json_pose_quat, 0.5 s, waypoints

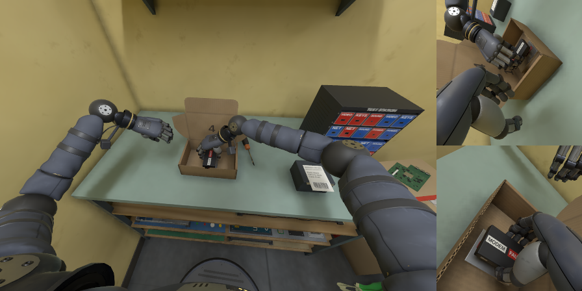R 552 98 52, 6 3 -100, -2 100 3, 51, tips 14 15 124, 21 80 125, 4 81 125, -12 81 121, -28 78 109. L 550 300 140, 42 -5 -90, 1 100 -5, 34, tips 15 -23 124, 21 -71 125, 4 -71 125, -12 -71 121, -27 -74 109. Base. Head 7 46. Camera 131 9 571, 69 8 -72, 12 -99 0
{"right": {"position": [0.552, 0.098, 0.052], "rotation": [0.032, -0.008, 0.999, 0.013], "gripper": 0.051, "thumb": [0.014, 0.015, 0.124], "index": [0.021, 0.080, 0.125], "middle": [0.004, 0.081, 0.125], "ring": [-0.012, 0.081, 0.121], "little": [-0.028, 0.078, 0.109]}, "left": {"position": [0.550, 0.300, 0.140], "rotation": [0.218, -0.001, 0.976, -0.026], "gripper": 0.034, "thumb": [0.015, -0.023, 0.124], "index": [0.021, -0.071, 0.125], "middle": [0.004, -0.071, 0.125], "ring": [-0.012, -0.071, 0.121], "little": [-0.027, -0.074, 0.109]}, "base": [0.000, 0.000, 0.000], "head": [0.120, 0.800]}

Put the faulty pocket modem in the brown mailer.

{"right": {"position": [0.552, 0.097, 0.029], "rotation": [0.034, -0.008, 0.999, 0.014], "gripper": 0.037, "thumb": [0.014, 0.032, 0.122], "index": [0.021, 0.070, 0.124], "middle": [0.004, 0.077, 0.124], "ring": [-0.013, 0.078, 0.121]}, "left": {"position": [0.550, 0.301, 0.140], "thumb": [0.015, -0.022, 0.124], "ring": [-0.012, -0.072, 0.121]}}
